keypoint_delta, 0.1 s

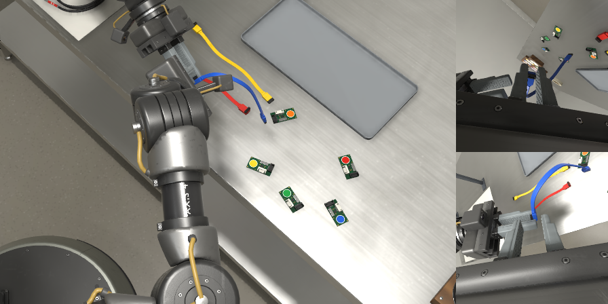R -56 963 592, 19 72 67, 53 50 -69, 30. L -63 1007 630, 53 50 -69, 55 42 72, 13. Camera 1980, 0 90 43, 100 0 0

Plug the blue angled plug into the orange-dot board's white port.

R500500499500500501500500501 L500500500493494490507506509
